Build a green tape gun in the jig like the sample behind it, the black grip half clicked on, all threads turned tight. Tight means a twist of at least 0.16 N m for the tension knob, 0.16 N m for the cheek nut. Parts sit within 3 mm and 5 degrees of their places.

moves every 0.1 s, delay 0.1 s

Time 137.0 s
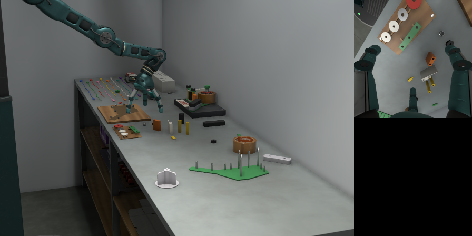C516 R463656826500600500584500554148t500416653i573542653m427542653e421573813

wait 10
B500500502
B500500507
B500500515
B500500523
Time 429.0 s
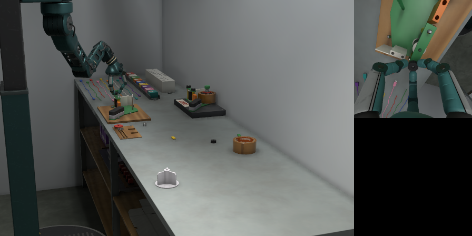C516 R416662936499600500408499462024t500480652i517510653m483510653e387621867

R500499499501446500500
R500500499501453499500
R500501500500471499500
R500501500500489500500
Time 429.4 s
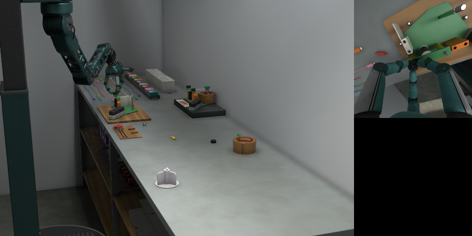C516 R416662936500600500449500414024t500480652i517510652m482510653e389626861

hold
hold
R500500499t500501500i498499500m504498499
Rt500504500i496498500m506497499
Ri496497500m501499500
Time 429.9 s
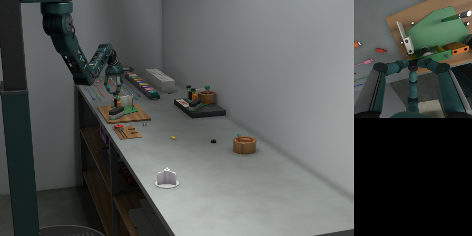C516 R416662936500600500450500414022t500480652i517510653m483510653e389626861

R501500500500503500500t500500499i498499499m503498499
R501501500500517500500t500503498i494496496m508496496
R500500500499534500500t500505497i492495495m510494494
R500500500499547500500t500505498i493496496m509495495
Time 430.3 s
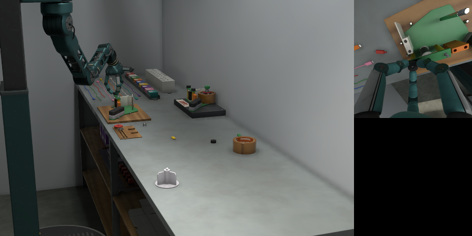C516 R416662936499600500437500423020t500481652i515509652m484509653e388625863

R500500500500555500500m508495496
R501499500500558500500t500506498i492495496m509495496
R500499499500559500500i491495496m510494495
R500499499499558499500t500507497i490494495m511493494
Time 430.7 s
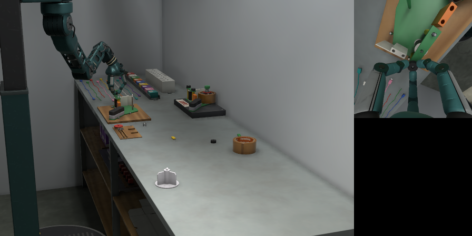C516 R416662936499600500400499490020t500481651i515509652m484509653e386616872

R500499499499557499500
R501499499500549500500
R500500500500540500500
R500500501500531500500t500505498i491495495m510494495
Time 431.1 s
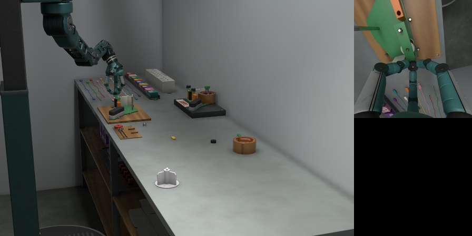C516 R416662936500600500421499561019t500482651i515509652m485509652e389600883

R499500500500518500500t500504499i493496497m508495497
hold
Rm508495496
hold
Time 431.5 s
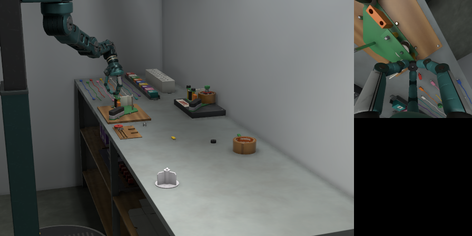C516 R416662936500600500437500577020t500481652i515509652m485509653e391594886

Rt500503499i495497498m505497498
R500500498t500501500i499499500m501499500
R500499497500495500500t500499500i501500500m499500500
R500499498499479500500t500498500i501501500m499501500
R501500499500463500500i502501499m499501499
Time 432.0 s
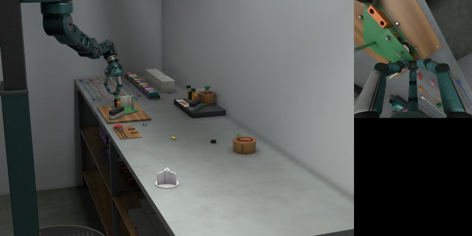C516 R416662936500600500432500573023t500480652i517510653m482510654e390599883

R501500500500451501500
R501500500500444500500
R500499501500441500500i501501500m498501500
R500500501501441500500t500499500
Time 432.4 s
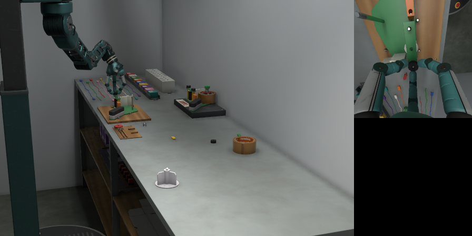C516 R416662936499600500400499510025t500479652i518510652m482510653e386616873

R501500500501442500500
R500500500501443499500
R500500499501446499500
R500500499500456500500
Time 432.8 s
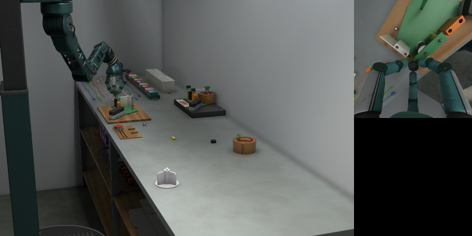C516 R416662936500600500426500433028t500478652i519511652m480511653e388625863

R500500499500475500500
R500500500
hold
R500500500500500500500
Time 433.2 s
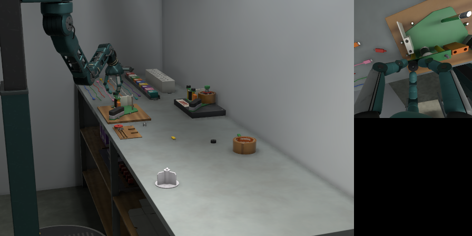C516 R416662936500600500450500413028t500478652i519511652m480511653e389626861

hold
hold
R500501499t500503500i497499500m504498499
Rt500504500i496498500m505497499
Rt500504500m505497500
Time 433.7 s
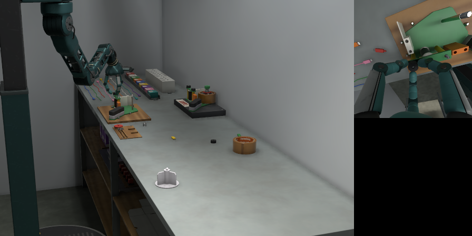C516 R416662936500600500450500413023t500480652i517510652m483510652e389626861

R500500500500503500500t500504500i501500500m504498500
R500500500500517500500t500502499i497498498m503498498
R501500500500534500500t500505497i492495496m507496496
R501500500500548500500m507496496
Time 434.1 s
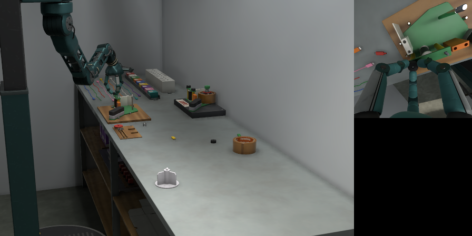C516 R416662936500600500431500428021t500481652i516509652m484509652e388625863

R501499500499555500500
R501499500499558500500t500506498i493496497m508496496
R501499499500559500500t500507497i492495496m509495495
R501499498500559499500t500508497i491495496m510494495
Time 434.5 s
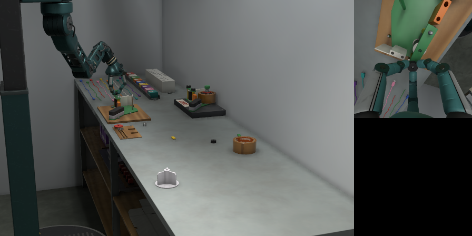C516 R416662936499600500400499501020t500482652i516509652m484509652e386616872

R501499498499557499500
R500499499499549500500
R500500501500541500500
R500501501500532500500
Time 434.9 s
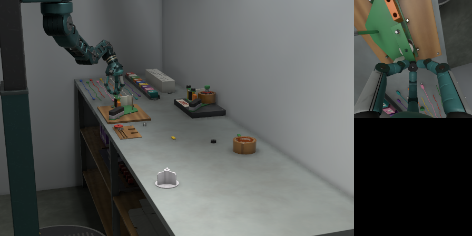C516 R416662936500600500425500566019t500482652i516509652m485509652e389600883

R500500500500518500500
hold
hold
R500499499t500507497m509495496
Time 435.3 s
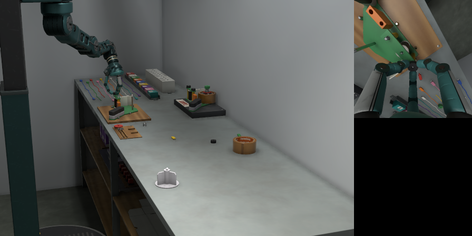C516 R416662936500600500437500577019t500482652i516509652m485509652e391593886

R500499498500497501500t500503498i496498498m504498498
R500499498500483501500t500499500i501500500m500500499
R501499498500466500500t500499500m499500500
R500500499501453500500t500498500i501501500m499501500
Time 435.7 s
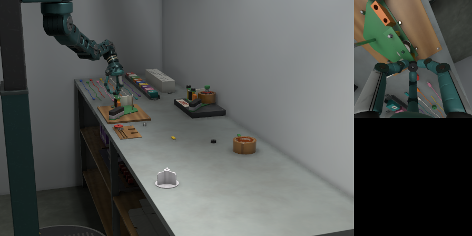C516 R416662936499600500420499560022t500481652i517510652m483510652e389603882

R500499500501446500500t500498500i501501500m499501500
R500500500500442500500
R500500500500441499500
R500500501501441499500t500499500
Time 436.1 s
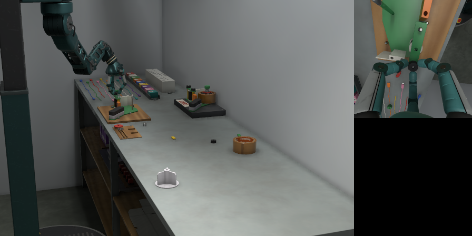C516 R416662936499600499401499483025t500479652i518510652m482510652e386618870

R500499500501443500500m499500500
R500499499501446500500i501501500
R500500499501453500500
R500500499501471500500
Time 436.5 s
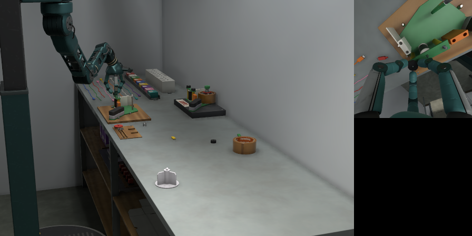C516 R416662936499600500441500419027t500478652i519511652m481511652e389625862

R501500500500489500500t500499500
hold
hold
R499501500t500502500i498499500m502499500
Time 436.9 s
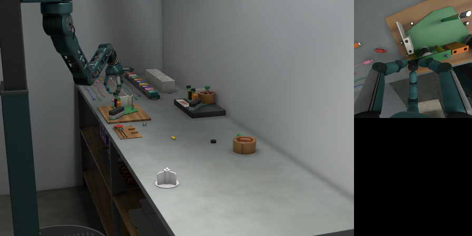C516 R416662936499600500449500414028t500478652i519511652m481511652e390626861

Rt500504500i496498500m504498500
Rt500504500
R500500500500503500500t500504500i496498500m504498500
R500500500500517500500t500501500i499499500m501499500
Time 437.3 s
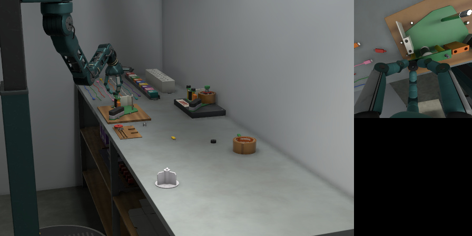C516 R416662936499600500448500415022t500481653i517510653m484509653e389626861

R501500500499534500500t500503498i495497497m505497497
R501500500499547500500t500507497i491495495m509495495
R500500500500554500500t500509496i489494494m511493494
R500499500500558499500t500508497
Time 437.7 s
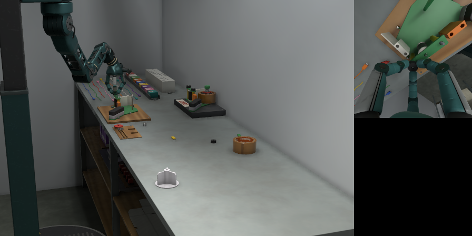C516 R416662936499600500408499460019t500482652i515509652m484509652e387621867

R500499500500559499500t500507497
R500499499500559500500
R500499499500557500500
R500499500499548500500
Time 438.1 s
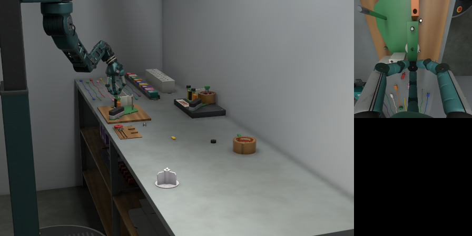C516 R416662936499600501409499542019t500482652i515509652m484509652e388609878

R500499501499540500500
R499500501500531500500
R499499501500518500500
R500499500
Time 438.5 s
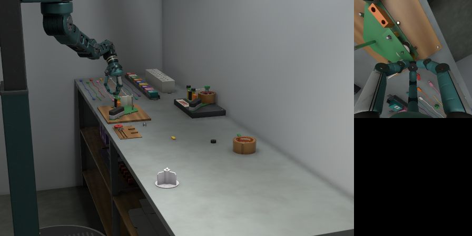C516 R416662936500600500437500577019t500482652i515509652m484509652e391594886

hold
hold
R500499499t500505498i494497497m508495496
R500499498500497500500t500501499i499499499m502499499
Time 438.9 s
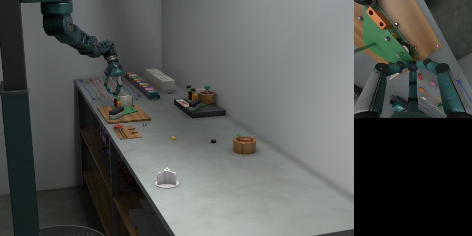C516 R416662936500600500437500578019t500482652i515509652m484509652e391593886

R500499498500483500500t500499500i501500500m499500500
R500499499500466500500t500499500i501501500m499501500
R500500499500452500500t500498500i501501500m499501500
R500500500500445500500
